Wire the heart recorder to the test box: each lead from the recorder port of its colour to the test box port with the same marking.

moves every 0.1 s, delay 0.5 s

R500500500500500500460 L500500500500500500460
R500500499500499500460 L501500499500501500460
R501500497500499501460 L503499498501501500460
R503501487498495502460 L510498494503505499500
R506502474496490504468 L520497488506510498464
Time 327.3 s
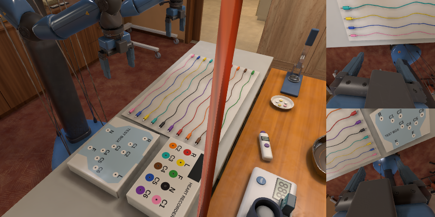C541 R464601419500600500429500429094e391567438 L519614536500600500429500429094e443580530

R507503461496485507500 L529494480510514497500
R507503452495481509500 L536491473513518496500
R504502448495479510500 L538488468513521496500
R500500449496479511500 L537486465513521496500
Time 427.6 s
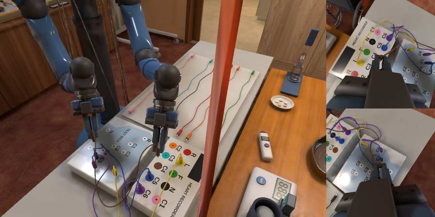C541 R444637372512582444402500480012e398637455 L499635355486582444403500524012e485612461

R499515500 L499514500
R499517500 L499516501
R500516500 L500515500
R501512501 L500510500
R502508501 L500505501
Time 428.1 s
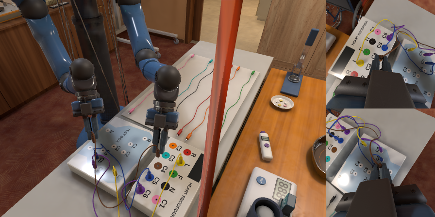C541 R444640372512582444402500480012e397638456 L499637355486582444403500524012e485613461

R505504503
R508501504 L500501500
R508500504 L500501500
R507500503 L500503500
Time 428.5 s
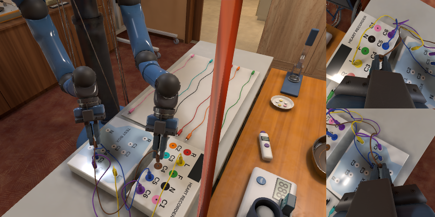C541 R444647372512582444402500480012e395641459 L499644355486582444403500524012e484615462

R505503502 L500505500
R502505501 L500507501
R500507500 L500507501
R499507500 L500506500
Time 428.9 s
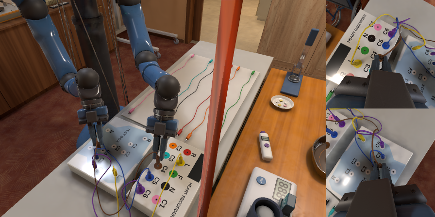C541 R446648373512582444402500480012e396641459 L499644355486582444403500524012e484616462

R499507501 L500506500
L500506500
R499506500
hold
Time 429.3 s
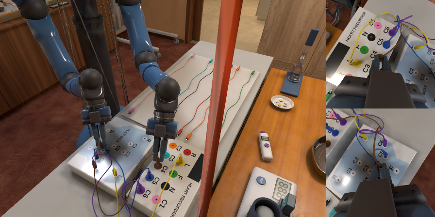C541 R448649374512582444402500480012e396641460 L499647355486582444403500524012e484617463

hold
hold
R499508501 L500507500
R499512501 L500511500
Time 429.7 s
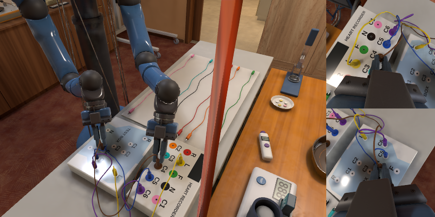C541 R448651374512581443402500479012e396642461 L499648355486582444403500524012e484617463

R499516501 L500515500
R499519500 L500519500
R499519500 L500520500
R499519500 L500519500
hold
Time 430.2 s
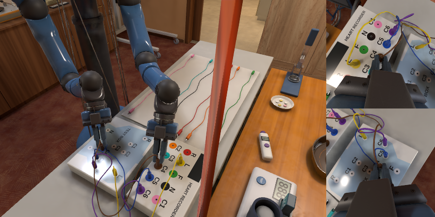C541 R448651374513580442402501480012e396642461 L499648355486581443403501524012e484617463

L500518500
R499514500 L500514500
R499510500 L500509500
R499505500 L500505500
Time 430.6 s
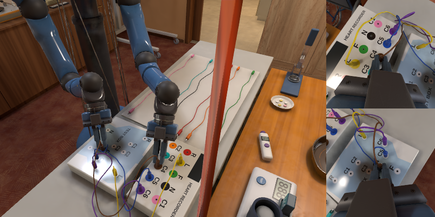C541 R448652374513580441402501480012e395643462 L499650355486580442403501524012e484618464

R499502500 L500501500
R499500500 L500499500
R499498500 L500498501
L500497501
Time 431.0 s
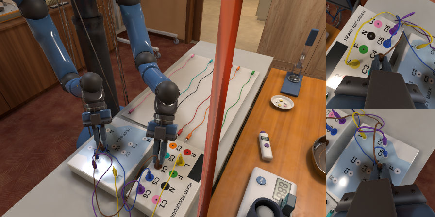C541 R448652374513580442402501479012e395643462 L499650355486580442403501524012e484618464

hold
hold
R499498501499501500510 L500497501500500500510
hold
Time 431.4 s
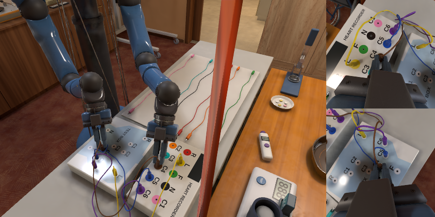C541 R448652374512582444402500479012e396642461 L499650355486582444403500524012e484618463

hold
hold
R500500501
hold
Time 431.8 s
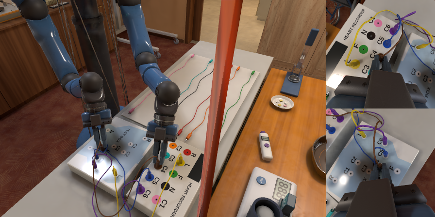C541 R448652374512582444402500480012e396642461 L499650355486582445403500524012e484617463

R500499501 L500501501
R500498501 L500499501
R499491504 L501491504
R498480509 L502480509
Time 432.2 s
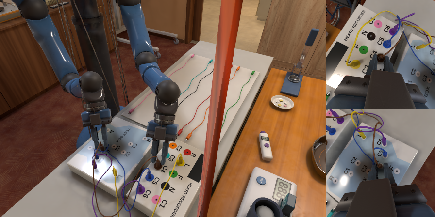C541 R447651374512582444402500480022e396642461 L499648355486582444403500524022e484617463

R500472510500499501521 L503472512500500499521
R503467506501497503500 L505467512501501497500
R509465495502493507500 L508465508504503493500
R517467480503489512500 L512466502507505489500
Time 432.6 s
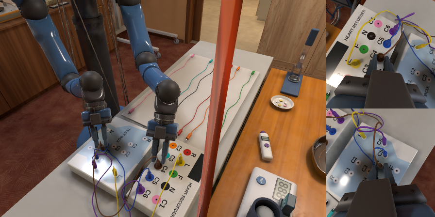C541 R447650374511582444402500480022e396642461 L499647356486582445403500524022e484617463

R521467470504485515500 L514465498509506485500
R521464468506482516500 L515463498510507482500
R518459471507481517500 L514458502511508482500
R513454476506480517500 L513455506512507482500
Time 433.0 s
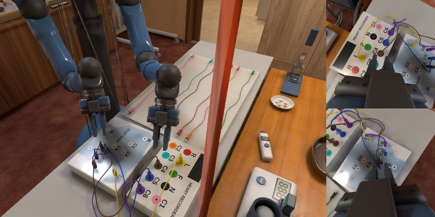C541 R450634375509584446404493472033e401635456 L502631361491585448404507527042e485615462

R507454483506481515500 L512456508511506484500
R502459490506483513500 L509460509510505487500
R500470494505488509500 L506470507507504490500
R500484497502494504500 L503483504504502494500
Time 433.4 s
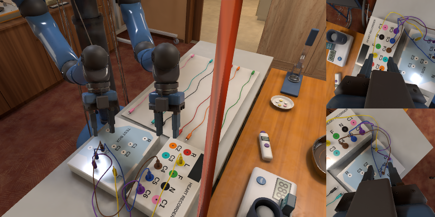C541 R459618361500590456419474447043e412608442 L509614361509592462412525540043e485596454

R500494499501497502500 L502494502
hold
R500499500 L500500500500500500500
hold
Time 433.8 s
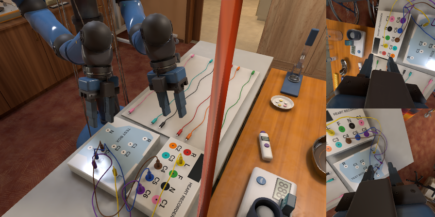C541 R460603358494593463437467429043e416580436 L512600364523593472420534550043e482579450

hold
B500500503
L500500500 B501501511
B501503523
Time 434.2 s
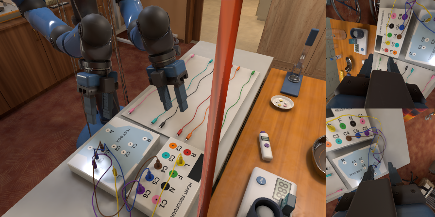C541 R460602357493593463440467427043e416577436 L513598364525593474421535551043e482578450

B502505536
B502507547
B503508556
B503509563
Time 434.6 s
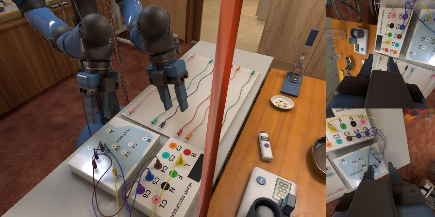C541 R462602358494593463441467426043e418577436 L515598365525593474421535549043e483577451

B503510568
B503510573
B503510575
B504510575
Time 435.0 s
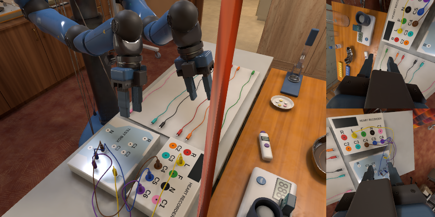C541 R490602368499593463452467419043e435577439 L541598382528593478414535538043e498577463

B504510572
B503510568
B502509561
R498499500500500499500 B502507553
